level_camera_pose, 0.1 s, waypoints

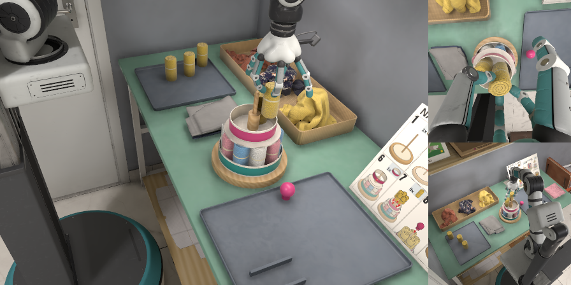R 170 514 840, -1 100 0, -57 0 -82, 37, tips 0 -26 145, 90 -29 145, 16 22 146, -16 22 146, -89 -29 145. Base. Camera 1574, 2 65 76, 100 -3 0
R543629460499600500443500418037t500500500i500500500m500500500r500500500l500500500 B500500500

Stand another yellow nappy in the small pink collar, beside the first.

R543639460500600500445500417023t500504498m497496498r502497499
